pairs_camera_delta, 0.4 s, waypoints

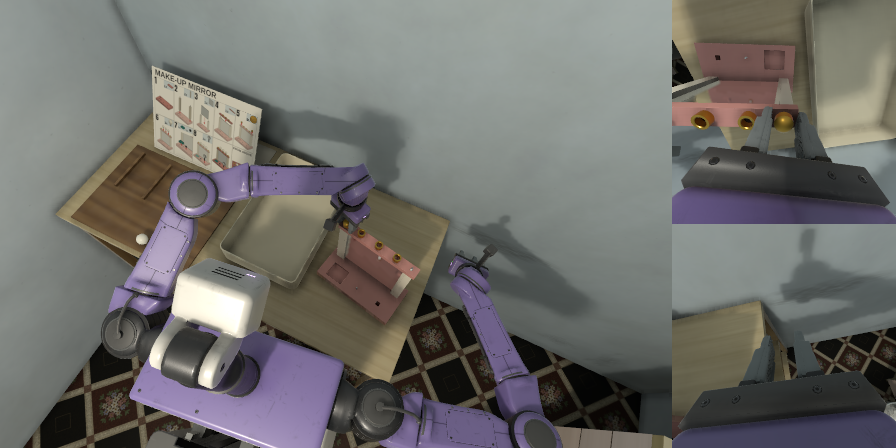R 390 104 1097, 29 -24 93, 89 43 -16, 30. L 31 -2 1007, -5 44 90, -69 -66 29, 34. Base. Camera 1935, 4 -44 -89

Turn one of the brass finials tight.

R: position x=-1 y=+0 z=+0 | L: position x=+0 y=-1 z=-1 rotation rx=+0.7 ry=-6.5 rz=-12.8 | base forward=+0 left=+0 turn_left=+0.0
